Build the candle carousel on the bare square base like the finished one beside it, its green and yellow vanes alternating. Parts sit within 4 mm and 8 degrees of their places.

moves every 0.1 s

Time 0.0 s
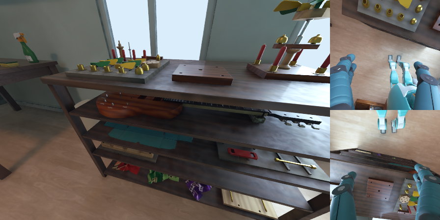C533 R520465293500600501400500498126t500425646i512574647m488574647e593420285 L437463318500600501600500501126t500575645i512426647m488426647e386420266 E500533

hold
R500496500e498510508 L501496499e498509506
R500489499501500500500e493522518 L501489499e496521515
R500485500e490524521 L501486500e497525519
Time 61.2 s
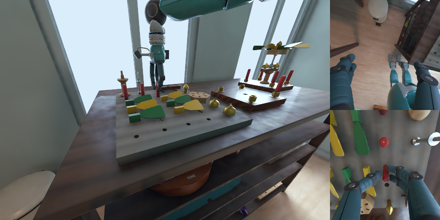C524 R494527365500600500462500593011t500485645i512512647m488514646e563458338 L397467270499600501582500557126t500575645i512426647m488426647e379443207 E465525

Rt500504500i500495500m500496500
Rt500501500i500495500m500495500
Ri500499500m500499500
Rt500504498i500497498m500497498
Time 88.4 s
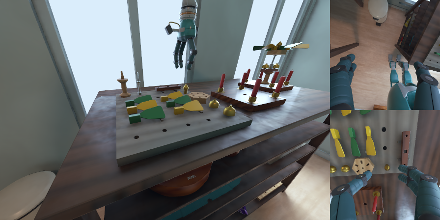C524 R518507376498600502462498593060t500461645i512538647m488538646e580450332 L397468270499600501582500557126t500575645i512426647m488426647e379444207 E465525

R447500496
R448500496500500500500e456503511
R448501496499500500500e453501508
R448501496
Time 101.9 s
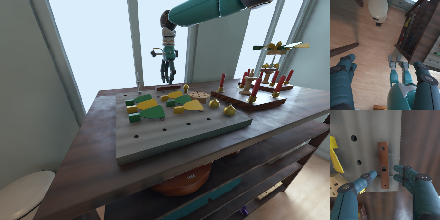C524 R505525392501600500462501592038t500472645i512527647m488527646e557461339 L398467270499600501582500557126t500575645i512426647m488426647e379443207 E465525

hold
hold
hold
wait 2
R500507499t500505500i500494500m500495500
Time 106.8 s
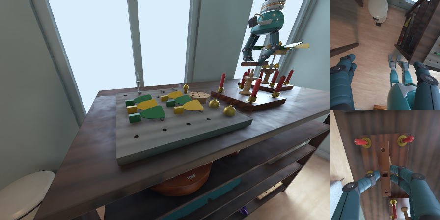C524 R591503370501600500462501592019t500482645i512517647m488518646e616440300 L397467270499600501582500557126t500575645i512426647m488426647e379443207 E465525

R500511500502501503500
R501513499
R501511500501500501500
R500508500
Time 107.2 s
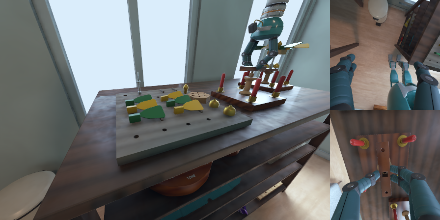C524 R591508370498600502462498593019t500482645i512517647m488518646e617440299 L397467270499600501582500557126t500575645i512426647m488426647e379443207 E465525

R500506500
R500505500
R500505500
R500505500
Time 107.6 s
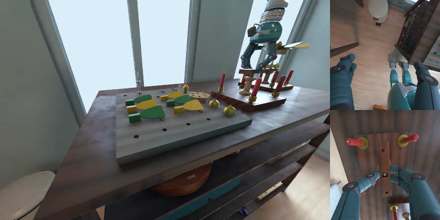C524 R591510370498600502462498593019t500482645i512517647m488518646e617440299 L397467270499600501582500557126t500575645i512426647m488426647e379443207 E465525

R500505500
hold
hold
hold
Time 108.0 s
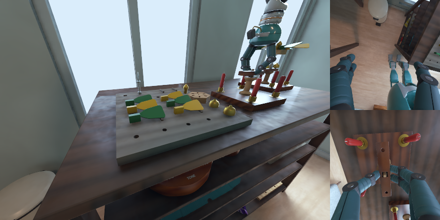C524 R591512370498600502462498593019t500482645i512517647m488518646e617440300 L397467270499600501582500557126t500575645i512426647m488426647e379443207 E465525

R500503500t500507498i500494498m500494498
R500506500t500500499i500499500m500499500
R500506500t500498500i500502500m500502500
R500504500t500498500i500503500m500503500
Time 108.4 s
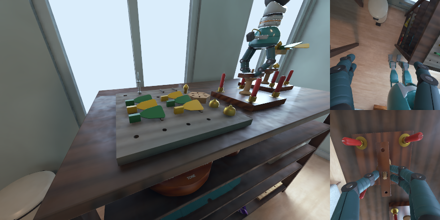C524 R591514370498600502462498593022t500479645i512518647m488519646e617440300 L397467270499600501582500557126t500575645i512426647m488426647e379443207 E465525

Rt500497500i500504500m500504500
Rt500494500i500507500m500506500
Rt500495500
hold
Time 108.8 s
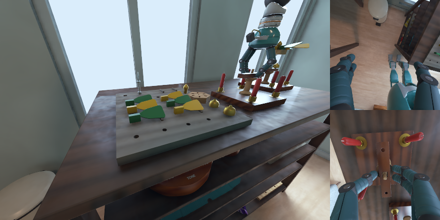C524 R591514370498600502462498593033t500474645i512525647m488524646e617440300 L397467270499600501582500557126t500575645i512426647m488426647e379443207 E465525

R499498500t500497500i500504500m500504500
R499489499t500495500i500505500m500505500
R496480495500499500500
R484480482500493500500
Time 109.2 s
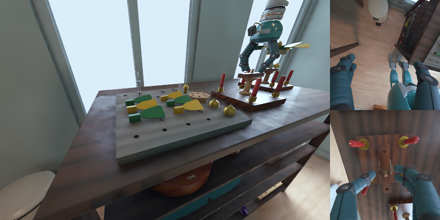C524 R589508369497600502461497592042t500470645i512529647m488529647e617440299 L397467270499600501582500557126t500575645i512426647m488426647e379443207 E465525

R471487469500487500500
R465498462500483499500
R463508460500480499500e506500490
R463513460499478499500
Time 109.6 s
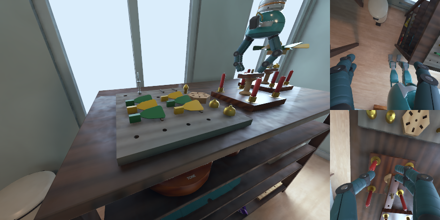C524 R574509352499600502437498578044t500469645i512530647m488529647e620438293 L397467270499600501582500557126t500575645i512426647m488426647e379443207 E465525

R464514460499477499500
R464516459499478499500
R463517460499478500500
R464519462499480500500
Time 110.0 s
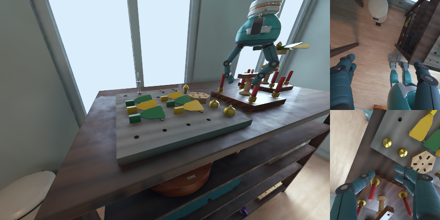C524 R558516335500600501415500553044t500469645i512530647m488530647e619438294 L398468270499600501582500557126t500575645i512426647m488426647e379444207 E465525

R467522464499482500500
R477523474499488500500
R487522486499493500500
R495513494
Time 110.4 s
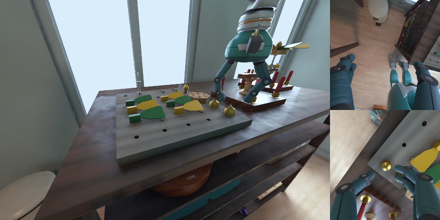C524 R549525325500600500408501538044t500469645i512530647m488530647e615440302 L398468270499600501582500557126t500575645i512426647m488426647e379443207 E465525

R499504498
R500500500
hold
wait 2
R500500501
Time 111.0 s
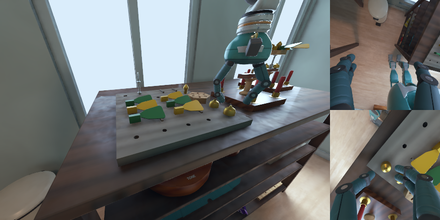C524 R549525325500600500408500539044t500469645i512530647m488530647e615440302 L398468270499600501582500557126t500575645i512426647m488426647e379443207 E465525

R500500502
hold
hold
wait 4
R499510498t500505500i500494499m500495500
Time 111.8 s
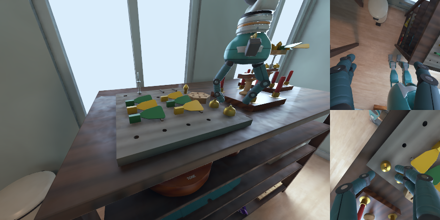C524 R549525325500600500408500539044t500469645i512530647m488530647e615440302 L397468270499600501582500557126t500575645i512426647m488426647e379443207 E465525

R498519496
R499520497
R500516499t500504500i500495500m500495500
R500510500t500504500m500495500
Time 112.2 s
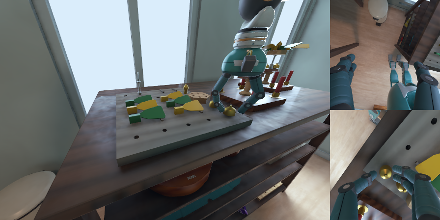C524 R548533324500600499408500539033t500474645i512524646m488525646e613442306 L398468270499600501582500557126t500575645i512426647m488426647e379443207 E465525

Rt500504500i500496500m500495500
Rt500504500i500496500m500495500
Rt500504500i500496500m500495500
Rt500504500i500496500m500495500
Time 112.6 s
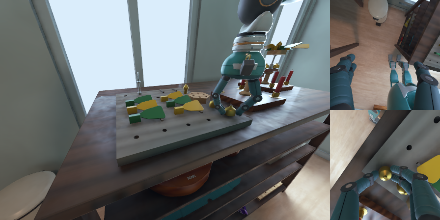C524 R548534324500600499408500539024t500478645i512520646m488520647e613442306 L398468270499600501582500557126t500575645i512426647m488426647e379443207 E465525

Rt500499500i500496500m500500499
Rt500502499i500499499m500498499
Rt500507498i500496499m500494498
Rt500513496i500494498m500491498
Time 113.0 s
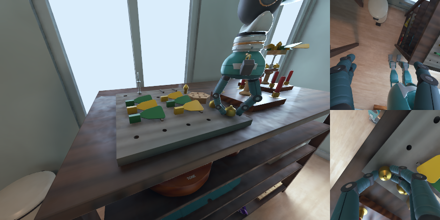C524 R548534324500600500408500539023t500479645i512518646m488519646e613442306 L398468270499600501582500557126t500575645i512426647m488426647e379443207 E465525

Rt500510497m500493498
R500498500m500492498
R500492500
R501484501
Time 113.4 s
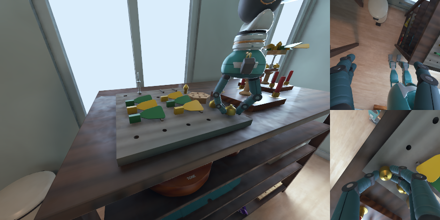C524 R548533324500600499408500539021t500480645i512518646m488518647e613442305 L398468270499600501582500557126t500575645i512426647m488426647e379443207 E465525

R507472507e510496484
R514464514
R523464522
R531470529t500509497i500493498
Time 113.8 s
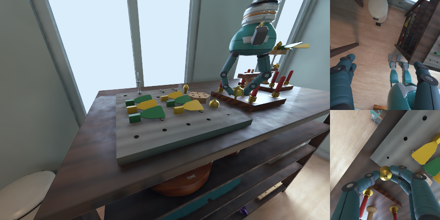C524 R554519330500600500408500539021t500480645i512518646m488518647e618439297 L398467270499600501582500557126t500575645i512426647m488426647e379443207 E465525

R535475533
R536478535
R537480536t500508497i500494498
R537481536e502503498
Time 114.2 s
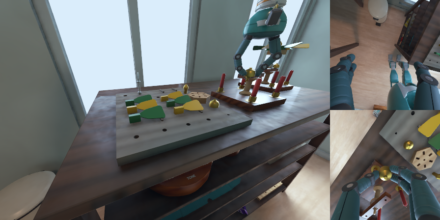C524 R570509345500600499408500539021t500480645i512518646m488518647e620438291 L397468270499600501582500557126t500575645i512426647m488426647e379443207 E465525

R537482536
R537482536t500509497
R537481536t500510496i500492497m500491497
R537482535t500512496m500490497
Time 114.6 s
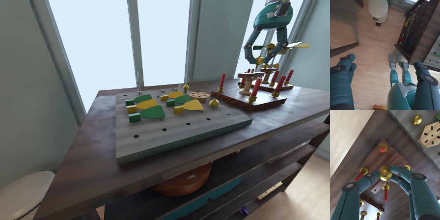C524 R586500361500600499408500539021t500480645i512518646m488518647e619439294 L397467270499600501582500557126t500575645i512426647m488426647e379443207 E465525

R538485536i500491497m500489496
R536490535
R526501526
R515510515
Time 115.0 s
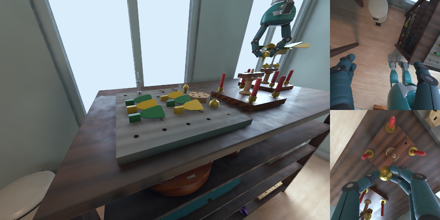C524 R601497374500600499408501539020t500480645i512518646m488518647e615440301 L397467270499600501582500557126t500575645i512426647m488426647e379443207 E465525

R507509506t500510496i500493497m500491497
Rt500508497i500494498m500493498
R500501500
hold
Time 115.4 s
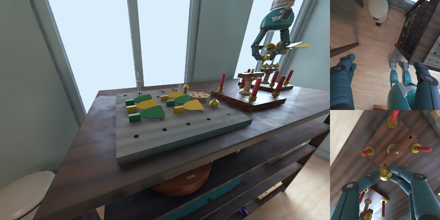C524 R603499376501600499408501539021t500480645i512518646m488518647e615440302 L397467270499600501582500557126t500575645i512426647m488426647e379443207 E465525

hold
hold
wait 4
R500505498502500500500
R501511497503500500500
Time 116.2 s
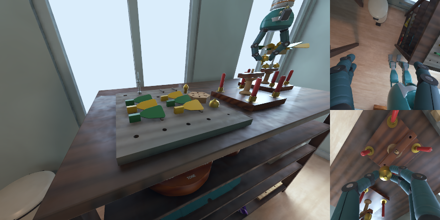C524 R603500376501600501408501539021t500480645i512518646m488518647e615440302 L397467270499600501582500557126t500575645i512426647m488426647e379443207 E465525

R501513497502500500500
R500513498501500500500
R500510500
R500506500
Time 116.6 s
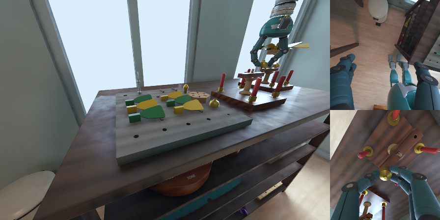C524 R603505375501600503408500539021t500480645i512518646m488518647e616440300 L397467270499600501582500557126t500575645i512426647m488426647e379443207 E465525

R500504500
R500504500
R500505500
R500505500
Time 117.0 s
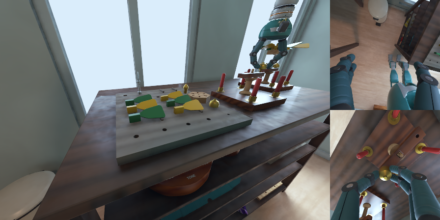C524 R603507375501600503408500539021t500480645i512518646m488518647e616440300 L397467270499600501582500557126t500575645i512426647m488426647e379443207 E465525

R500503500
hold
hold
R500502500t500506498i500496499m500494498
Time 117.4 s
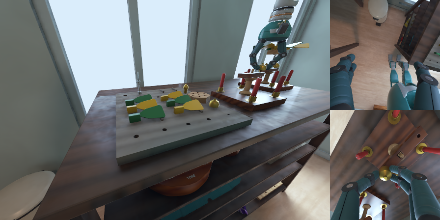C524 R603508375501600503408500539021t500480645i512518646m488518647e616440300 L397467270499600501582500557126t500575645i512426647m488426647e379443207 E465525

R500504500t500502500i500499500m500498500
R500504500t500499500i500501500m500501500
R500502500t500498500i500502500m500502500
Rt500497500i500503500m500504500
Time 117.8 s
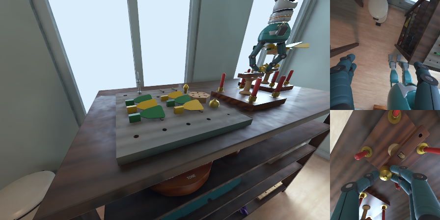C524 R603509375501600503408500539025t500478645i512519646m488520647e616440300 L397467270499600501582500557126t500575645i512426647m488426647e379443207 E465525

Rt500496500i500504500m500504500
Rt500493500i500508500m500508500
Rt500495500
hold
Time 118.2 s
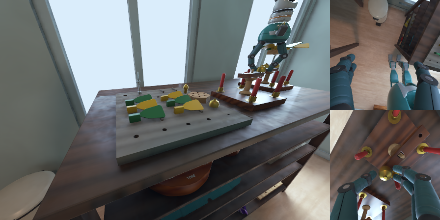C524 R603509375501600503408500539038t500472646i512526646m488527647e616440300 L397467270499600501582500557126t500575645i512426647m488426647e379443207 E465525

hold
hold
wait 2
R500490500t500498500i500502500m500502500
R497481498500501500500
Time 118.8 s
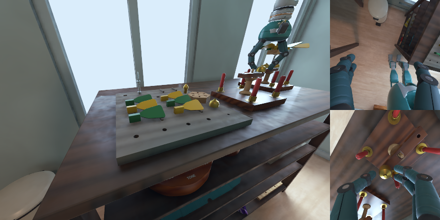C524 R603506375501600503408500539041t500471646i512528646m488529647e616440300 L397467270499600501582500557126t500575645i512426647m488426647e379443207 E465525

R484480490500510500500
R469485481500520500500e506499491
R461495476500528500500
R458504475500533500500
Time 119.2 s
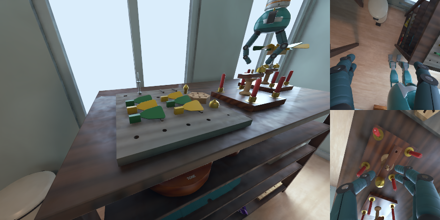C524 R589502367502600503425499566043t500470646i512529646m488530647e618440297 L398468270499600501582500557126t500575645i512426647m488426647e379443207 E465525

R458510475499536500500
R459511476499538501500
R461511477500538501500
R463510477500538501500
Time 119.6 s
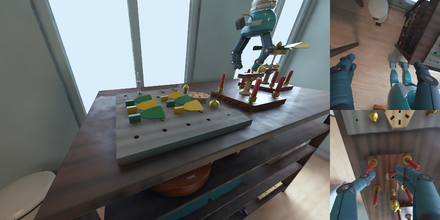C524 R572507356502600502471499596043t500470646i512529646m488530647e618439297 L398468270499600501582500557126t500575645i512426647m488426647e379443207 E465525

R463510477500538501500
R462511477499537501500
R461513477499537501500
R460515477500537501500
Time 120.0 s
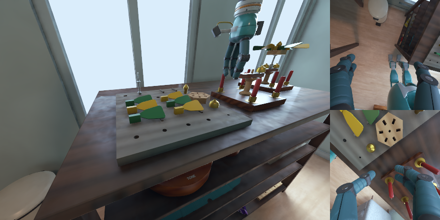C524 R555512346502600501525499597043t500470646i512529646m488530647e615439302 L398468270499600501582500557126t500575645i512426647m488426647e379443207 E465525

R461521477500536501500
R466527479499532501500
R478527486500522501500
R490523494500511501500
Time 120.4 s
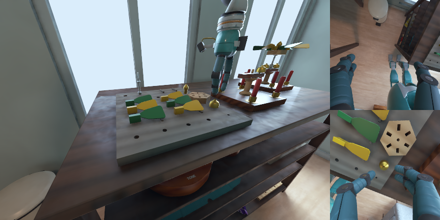C524 R543523339501600500560499580043t500470646i512529646m488530647e609443311 L398468270499600501582500557126t500575645i512426647m488426647e379443207 E465525

R497514498
hold
hold
hold
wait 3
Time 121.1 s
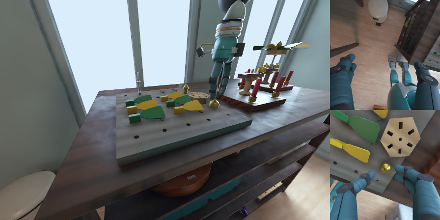C524 R542525339500600500561500579043t500470646i512529646m488530647e608444312 L398468270499600501582500557126t500575645i512426647m488426647e379443207 E465525

R500510500t500505500i500495500m500494500
R499520500
R500522500t500505500
R500517500t500505500i500496500m500494500
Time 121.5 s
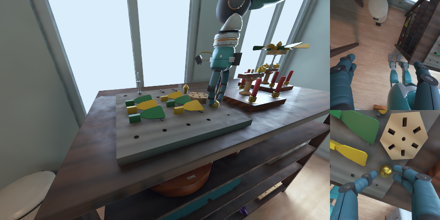C524 R542532339500600500561500579034t500474646i512525646m488525647e607446314 L397468270499600501582500557126t500575645i512426647m488426647e379443207 E465525

R500509500t500505500i500496500m500494500
R500503500t500505500i500496500m500494500
Rt500505500i500496500m500494500
Rt500501500i500496501m500499500
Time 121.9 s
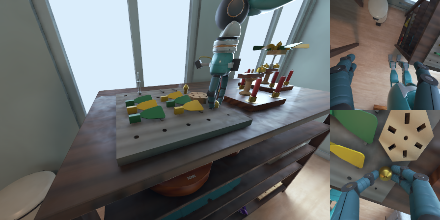C524 R542534339500600500561500579025t500479646i512521646m488520647e607447315 L397468270499600501582500557126t500575645i512426647m488426647e379443207 E465525

Ri500496500
Ri500495500
Ri500494500m500499499
Rt500504499i500498500m500496499
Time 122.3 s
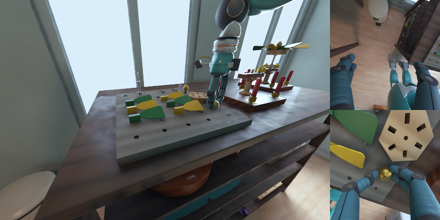C524 R542534339500600500561500579024t500478646i512518647m488520647e607447315 L398468270499600501582500557126t500575645i512426647m488426647e379443207 E465525

Rt500509497i500496498m500493498
Rt500512496i500494497m500491497
Rt500511496
Ri500493498
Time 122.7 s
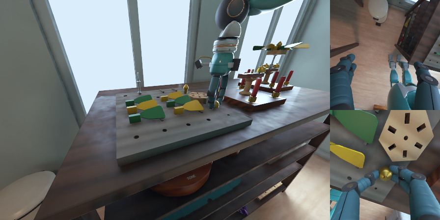C524 R542534339500600500561500579021t500480645i512517647m488519647e607447315 L398468270499600501582500557126t500575645i512426647m488426647e379443207 E465525

R500496500
R500489500i500492497m500491497
R504479503t500511496
R512470508
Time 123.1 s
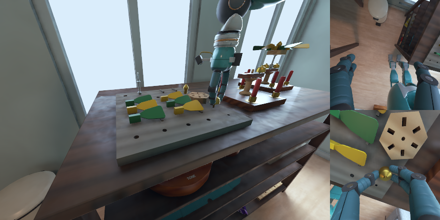C524 R543529339500600500561500579021t500480645i512517646m488519647e608445313 L397468270499600501582500557126t500575645i512426647m488426647e379443207 E465525

R520465514
R527464520m500490497
R532466523t500512496i500492497e512493481
R534469525500500499500e510497485
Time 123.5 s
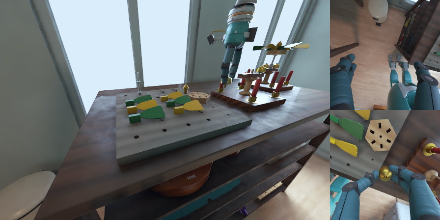C524 R554514347500600500561500579021t500480645i512517646m488518647e613440304 L397468270499600501582500557126t500575645i512426647m488426647e379444207 E465525

R534470526i500491497e507498489
R535470525e505498491
R535472526t500513496
R536475526m500489497
